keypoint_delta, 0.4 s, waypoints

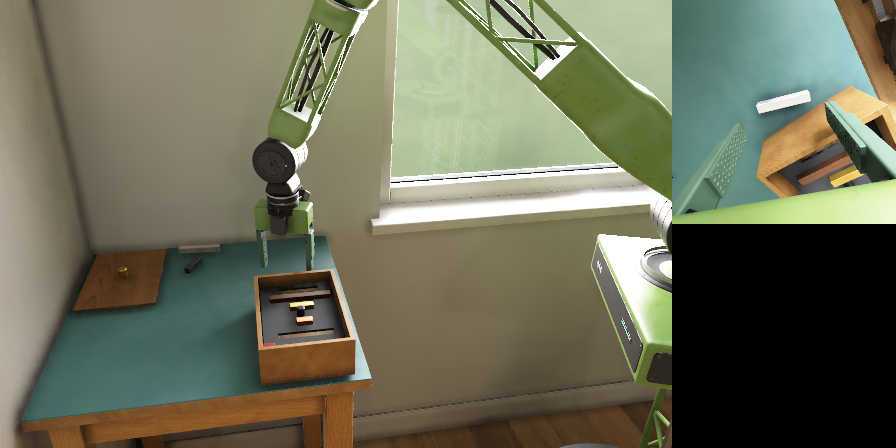R -106 605 1008, 1 100 0, 98 -1 -20, 90. Base. Camera 681, 0 45 89, 100 0 0

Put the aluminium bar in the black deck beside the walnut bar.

R500561501499499500499500499 B500500500
